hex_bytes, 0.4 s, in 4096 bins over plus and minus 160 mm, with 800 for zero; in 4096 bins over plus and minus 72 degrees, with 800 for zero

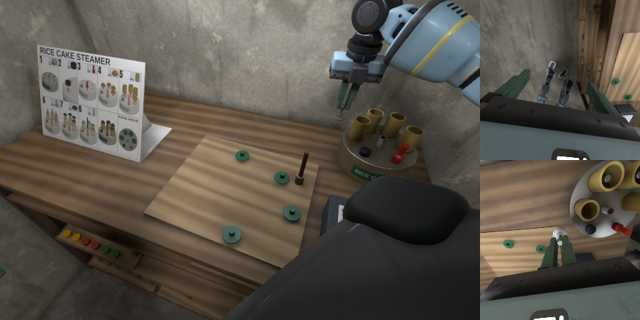R 271 327 534, 0 100 0, 97 0 -24, 10. L -292 245 43, 0 100 0, 61 0 79, 110. Base. Head -36 45. Camera 536, 0 71 71, 100 0 0

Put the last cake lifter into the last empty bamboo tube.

938AFB848800800800EE9800800800800800800000800800800800800
